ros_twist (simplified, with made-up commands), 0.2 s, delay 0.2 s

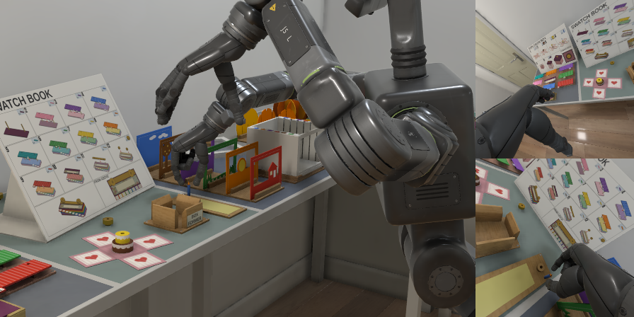R 500 -224 843, 0 0 -100, 99 10 0, 9, tips 15 29 125, 15 63 125, 6 43 74, -10 40 66, -21 39 60. L 410 294 1111, 0 0 -100, -100 0 0, 96, tips 15 12 123, 21 -106 124, 4 -106 125, -13 -107 122, -28 -104 102. Base. Camera 269 1505 1384, 7 -96 -27, -100 -7 2

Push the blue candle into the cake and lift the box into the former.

right_twist: {linear: {x: 0.000, y: 0.001, z: -0.015}, angular: {x: 0.00, y: 0.00, z: 0.00}}
right_gripper: {position: 0.001}
right_thumb: {thumb_x: 0.000, thumb_y: 0.006, thumb_z: 0.005}
right_index: {index_x: 0.000, index_y: -0.010, index_z: 0.001}
right_middle: {middle_x: 0.000, middle_y: 0.003, middle_z: 0.007}
right_ring: {ring_x: -0.002, ring_y: 0.000, ring_z: 0.006}
right_little: {little_x: 0.000, little_y: 0.000, little_z: 0.000}
left_twist: {linear: {x: 0.000, y: 0.000, z: 0.000}, angular: {x: 0.00, y: 0.00, z: 0.00}}
left_gripper: {position: 0.096}
left_thumb: {thumb_x: 0.000, thumb_y: 0.000, thumb_z: 0.000}
left_index: {index_x: 0.000, index_y: 0.000, index_z: 0.000}
left_middle: {middle_x: 0.000, middle_y: 0.000, middle_z: 0.000}
left_ring: {ring_x: 0.000, ring_y: 0.000, ring_z: 0.000}
left_little: {little_x: 0.000, little_y: 0.000, little_z: 0.000}
cmd_vel: {linear: {x: 0.000, y: 0.000}, angular: {z: 0.00}}
